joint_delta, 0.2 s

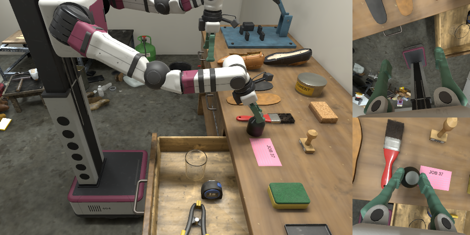R joints 56 26 40 -157 66 -2, 687 -268 222, 53 -3 -85, -5 -100 0, 33. L joints 87 -6 35 -164 115 -149, 523 -62 362, 0 0 -100, 0 -100 0, 100. Torso joints 745. Camera 392 -936 756, 1 77 -63, 100 -1 0

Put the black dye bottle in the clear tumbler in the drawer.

R499500501500500500467
